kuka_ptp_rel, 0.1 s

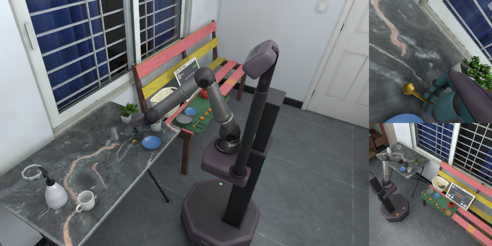R joints -26 29 -5 108 -56 18 69, 556 142 759, 0 -12 -99, 100 1 -1, 4, tips 16 36 124, 24 55 125, 6 55 125, -10 42 56, -22 42 51. Torso joints 499. Base. Camera -165 1059 1771, 33 -71 -62, -88 -47 7

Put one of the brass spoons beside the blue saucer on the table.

GRIP(0.6)
